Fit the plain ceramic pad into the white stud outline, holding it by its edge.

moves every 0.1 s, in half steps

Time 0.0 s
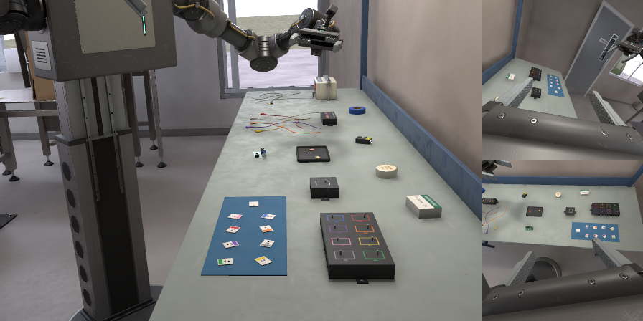C518 R449502522563577503517490402110e367450471 L547530593469507405406483529110e518543695

L500500500500500500495
L492506487503500500500
L483518466505498496490
L471530440509496494500
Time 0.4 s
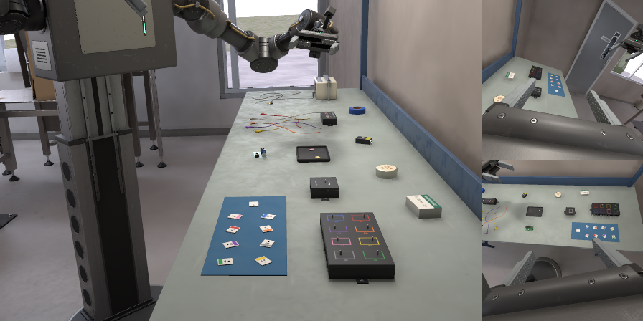C518 R449502522563577503517490402110e367450471 L545532588470510405405483528100e518544693

L461542421515496493494
L453548410519496491500
L453550408521494491495
L454550406524494490500e534514438
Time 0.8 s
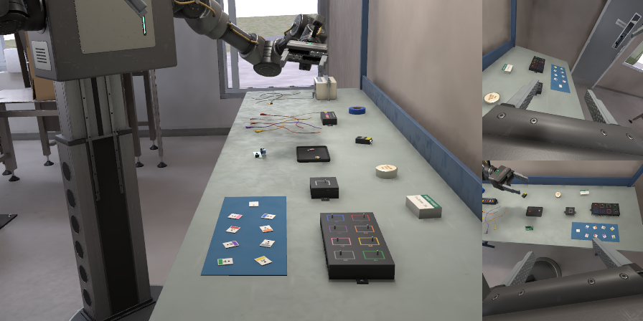C518 R449502522563577503517490402110e367450472 L536542569474524406404486523089e522547686

L453550408525494489495e539514425
L453550408526492487500e541514411
L454552409528492488495e540514396
L454552409530494489500e538514377
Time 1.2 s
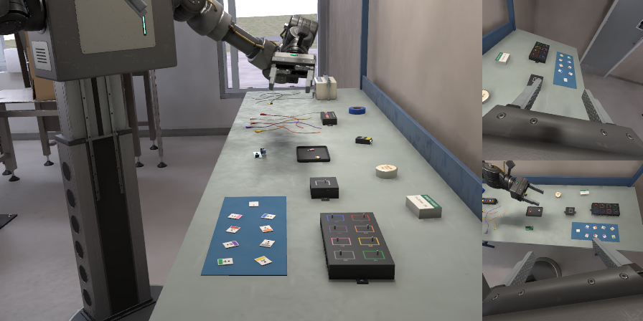C518 R449502522563577503517490402110e367450472 L526553550481544412402490516079e530550667

L455552412530494489495e530510367
L455554412533494489500e531494363
L455556412533494489494e534470365
L456558413531494490500e532454368
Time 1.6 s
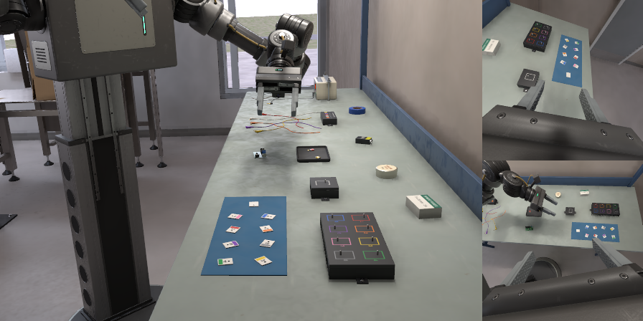C518 R449502522563577503517490402110e367449472 L516565531489563423401495510068e537549640

L457560416533496491495e524448365
L459562419532496493500e512444366
L459566419532496493495e500442365
L462570422529494494500e479458370
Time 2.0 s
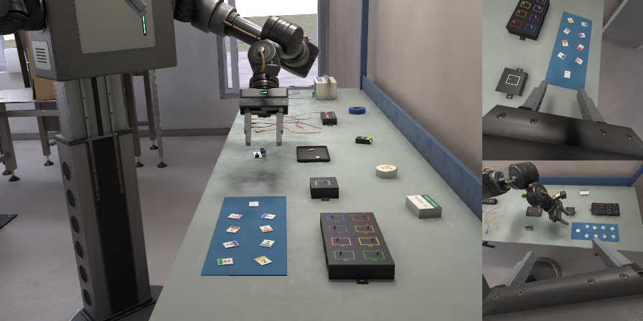C518 R449502522563577503517490402110e367449472 L508578514494579439400498507058e539539612

L464572426528496495500
L466568437525496496500
L471560450520498497500
L481544465511498498500
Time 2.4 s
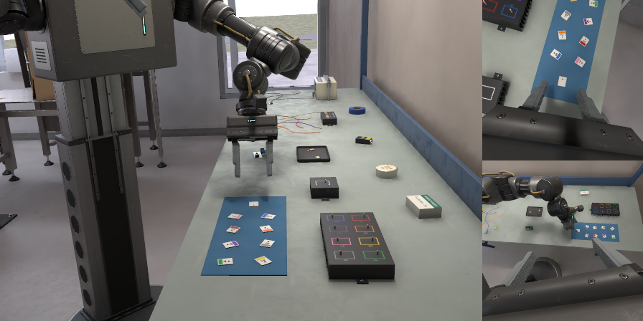C518 R448502521563577503517490402110e367449471 L502592501498588453400500504058e530536590

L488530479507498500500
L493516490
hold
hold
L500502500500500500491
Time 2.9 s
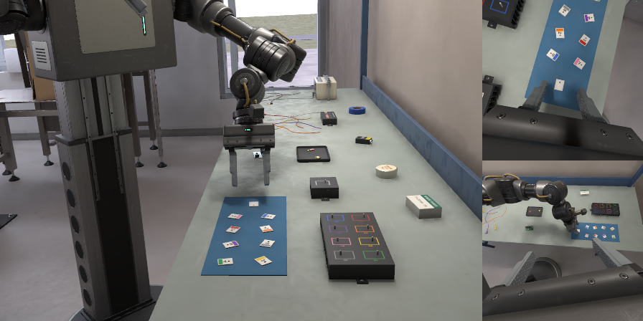C518 R449502522563577503517490402110e367450471 L500595499498589455400500503058e527537586

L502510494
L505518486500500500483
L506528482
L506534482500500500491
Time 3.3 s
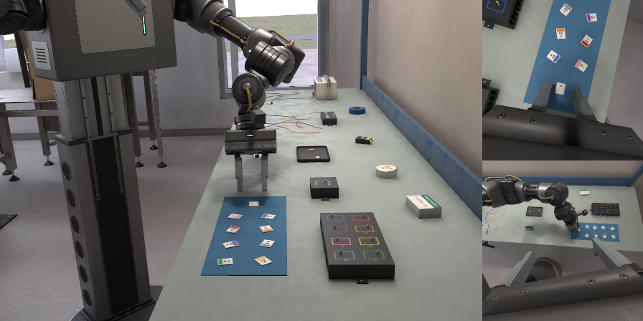C518 R449502522563577503517490402110e367450471 L501598497498589455400500503041e525538585

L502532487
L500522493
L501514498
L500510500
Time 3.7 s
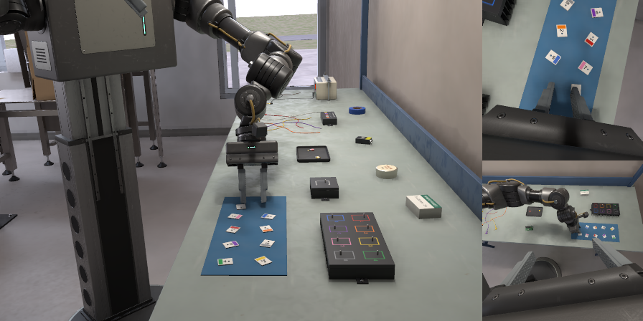C518 R449502522563577503517490402110e367450471 L502603495498589455400500504032e523540584

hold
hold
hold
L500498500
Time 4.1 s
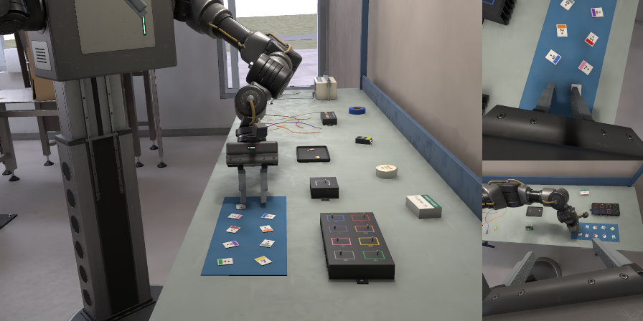C518 R449502522563577503517490402110e367450471 L502603495498589455400500503032e523540585

L499488502500498500503
L496476499500494500500
L490470497500490500507
L477476494500488500500
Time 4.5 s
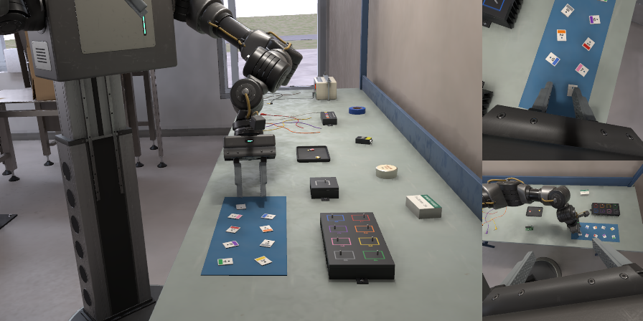C518 R449502522563577503517490402110e367450471 L500599495500589455400500499039e523539583

L469486492500488500503
L471494492500490500500
L480500493
L490502497500498500500
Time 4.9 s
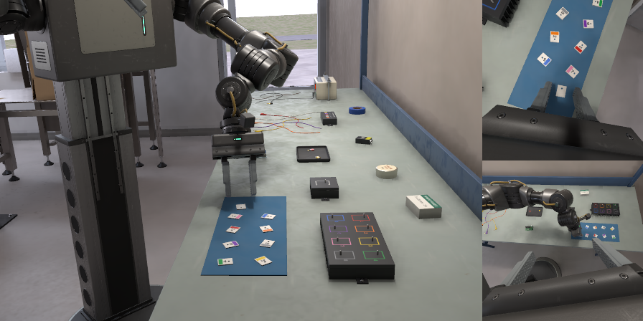C518 R448502522563577504517490402110e367450471 L495598493503589455400500493042e520539580

L497500500
hold
hold
hold
L501512496500500500495
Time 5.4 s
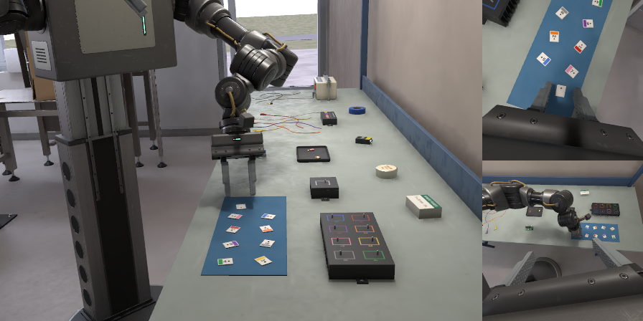C518 R449502522563577503517490402110e367450471 L495598493503589455400500493042e520539580

L502522494500498500490
L502526494
L502522497
L500516500
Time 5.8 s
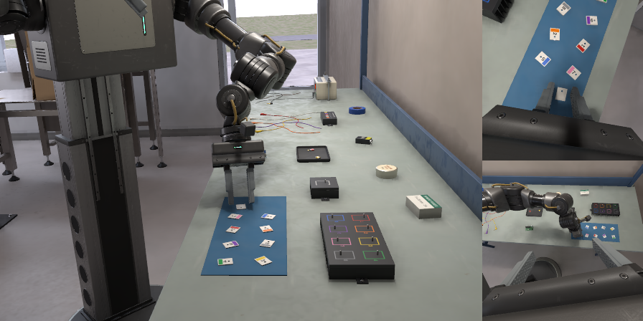C518 R449502522563577503517490402110e367450471 L495603492503589455400500492032e519541580

L499510502
hold
hold
L500502500
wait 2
L500502500500500500496
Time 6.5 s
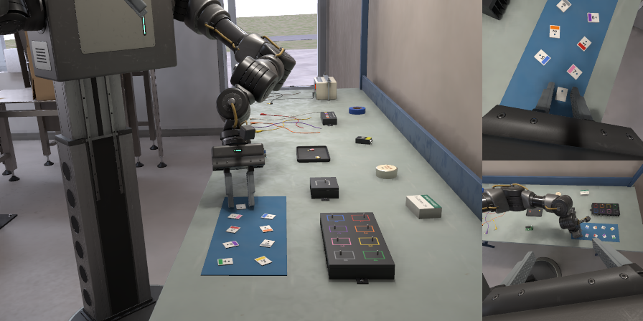C518 R448502522563577503517490402110e367450471 L495604492504589455400500492032e519541580

hold
hold
L500502500500500500496
hold
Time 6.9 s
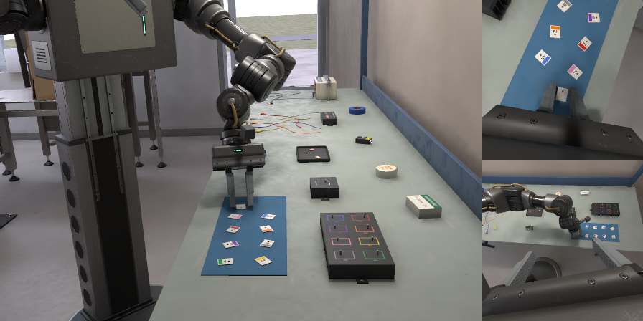C518 R449502522563577503517490402110e367450471 L495604492504589455400500492026e519541580

L498502499500500500496
hold
L500502500500500500496
hold
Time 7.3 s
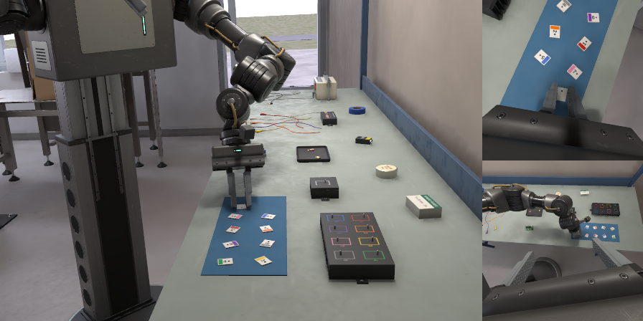C518 R449502522563577503517490402110e367450471 L495604492504589455400500492020e518542580

L500502500500500500496
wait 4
L501488498
L504474498500498500500
L515456493500486500500
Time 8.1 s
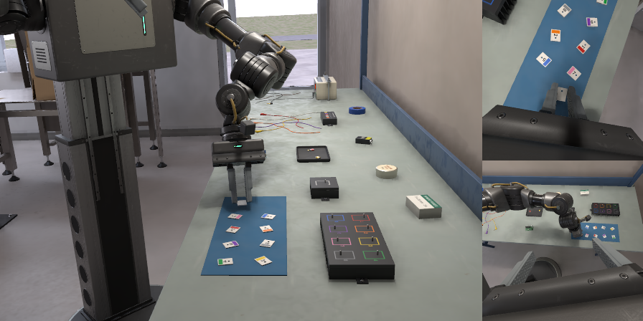C518 R449502522563577504517490402110e367450471 L496600492505589455401500490020e519540580

L526446491502472501500
L538448488502456501500
L549460490500446500500
L554472497501440498500e494454467
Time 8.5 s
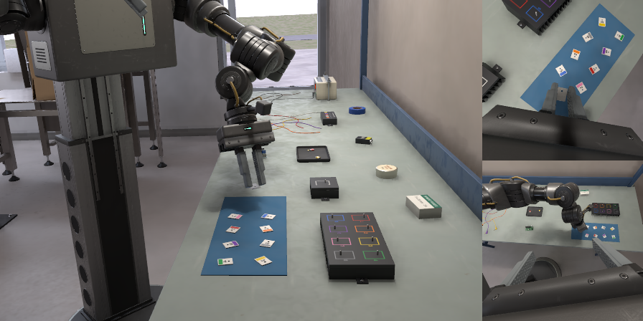C518 R448502522563577503517490402110e367450471 L504591490518589459409499458020e518535575

L553482505501440498500e498438464
L554488514501440498500e499438470
L552494520500440500500e495442472
L552498527500438500500e493450475
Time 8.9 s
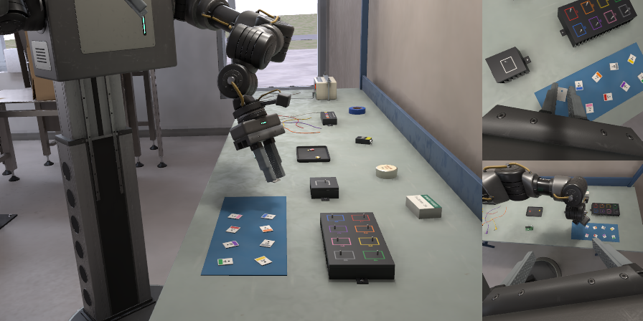C518 R449502522563577503517490402110e367449471 L516589493534589470435500424020e517522568

L553502535500438500500e492454477
L552506544500440500500e494456481
L554506548500442500500e495466487
L551506546502448501500e496478492
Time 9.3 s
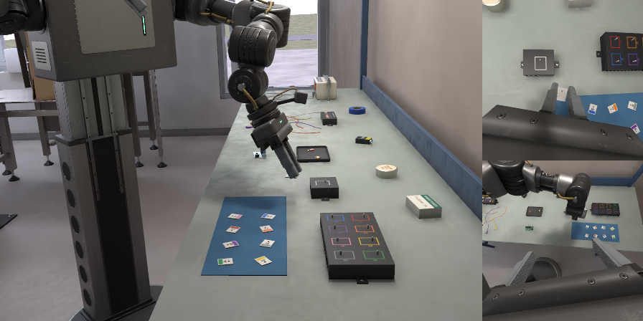C518 R449502522563577503517490402110e367450472 L527590502543589487473499404020e517514565

L546508540502458501500e497482493
L533510526501474498500e500488497
L522506513501486498500e498490496
L510504507500492500500
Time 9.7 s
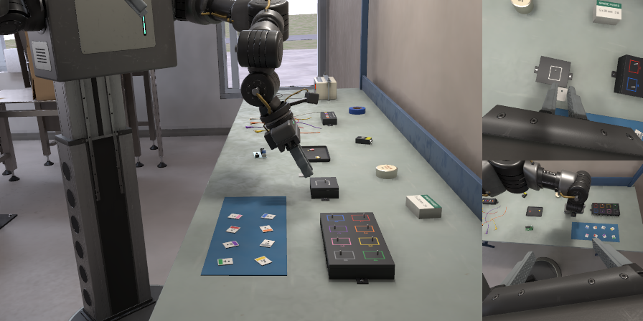C518 R449502522563577504517490402110e367450472 L533592506545589496490500400020e516511564

hold
hold
hold
L512502504
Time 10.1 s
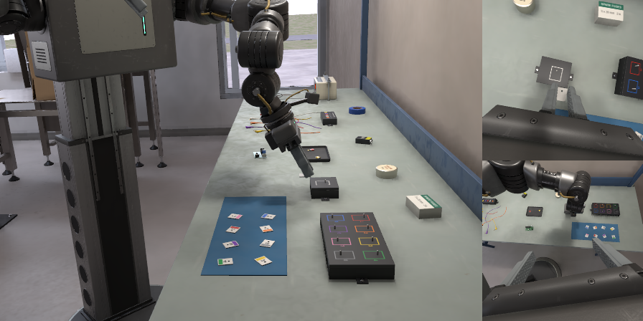C518 R449502522563577503517490402110e367450472 L533592507545589496491500400020e516511564

L524504507
L535506513e518486513
L538510515e518486513
L535510513e515488510
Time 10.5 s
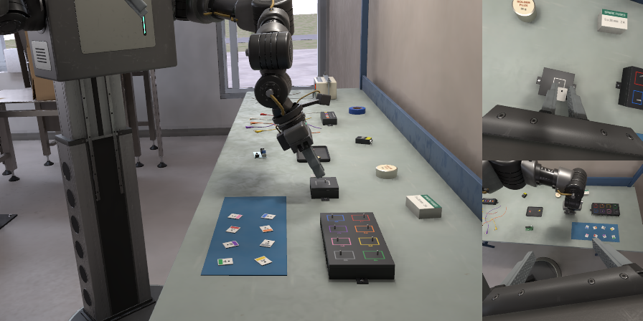C518 R449502522563577503517490402110e367450471 L541594509545589496491500400020e519509566

L525510510e510494507
L514506505
L508504503
hold
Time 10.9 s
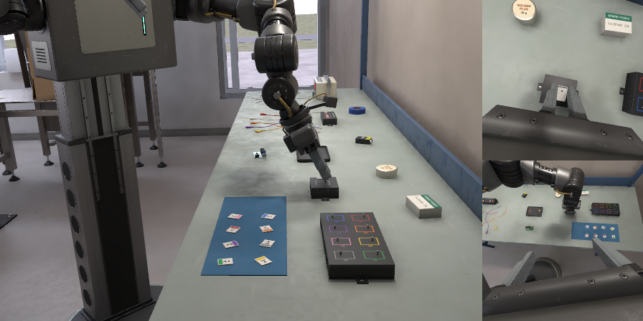C518 R449502522563577504517490402110e367450471 L544595510545589496491500400020e521509567

hold
hold
L499502502
L497504500
L498506499
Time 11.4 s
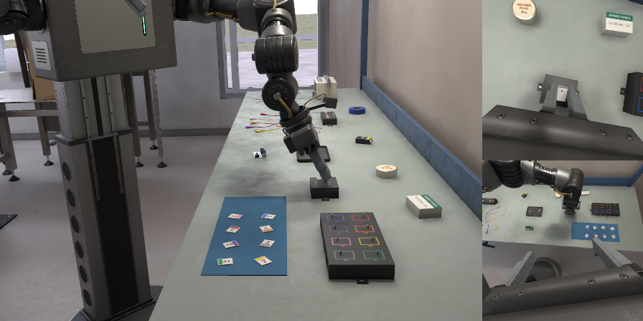C518 R449502522563577503517490402110e367450471 L544595510545589496491500400020e521509567

L500506500
L500508500
L500510500
L500510500
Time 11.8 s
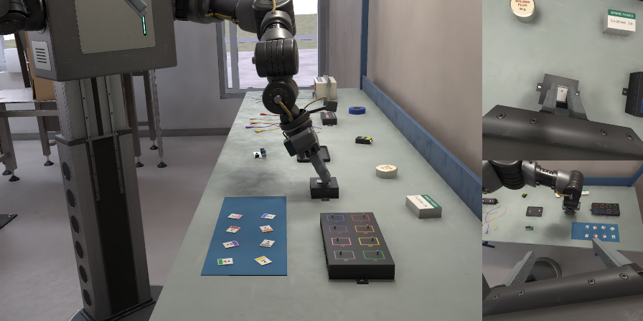C518 R449502522563577503517490402110e367450471 L544597510545589496491500400020e520510567

L500506500
hold
L500502500
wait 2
L500502500500500500511
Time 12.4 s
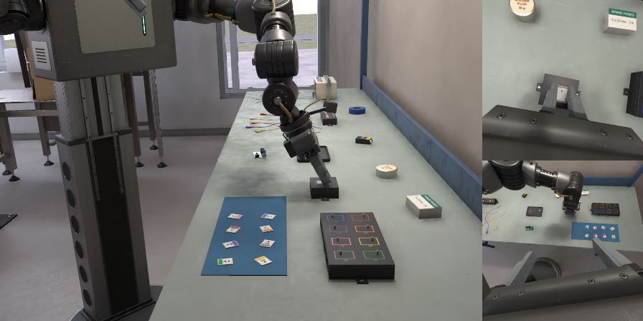C518 R448502522563577503517490402110e367450471 L544598510545589496491500400020e520511567

hold
hold
L500502503
L500496503
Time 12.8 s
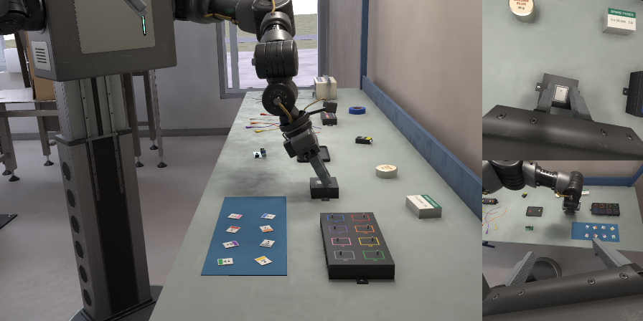C518 R448502522563577504517490402110e367450471 L544598510545589496491500400031e520511567

L500486503
L502468497500500500510
L505446489e499458492
L513430478500500500517e486436478
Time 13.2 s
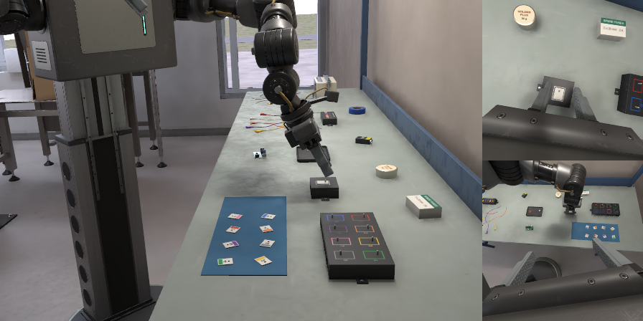C518 R449502522563577504517490402110e367450471 L545590509545589496491500400048e521506567

L521420466e475430470
L524428463500498500510
L521444466
L516468477
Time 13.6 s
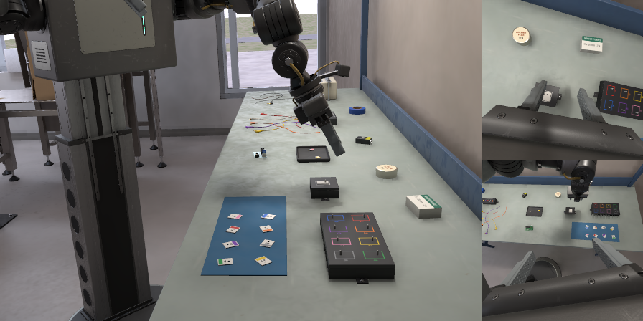C518 R448502522563577503517490402110e367450471 L549576501545589496492500400060e515496561

L510486490
hold
hold
hold
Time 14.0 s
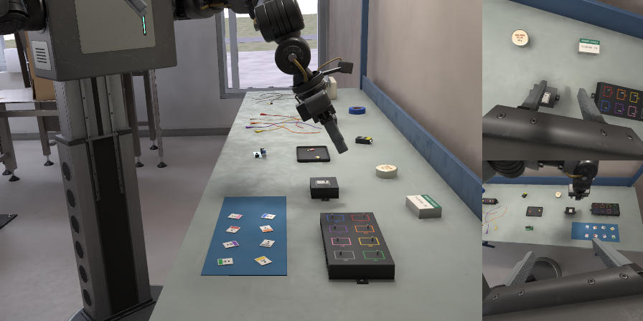C518 R449502522563577503517490402110e367450471 L550575501545589496492500400060e513495560

hold
hold
hold
hold
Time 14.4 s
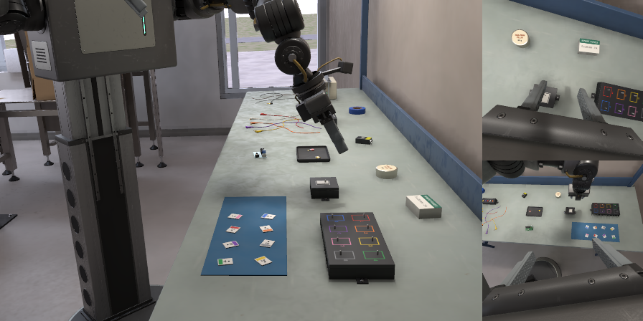C518 R449502522563577504517490402110e367450471 L550576501545589496492500400060e513495560

done
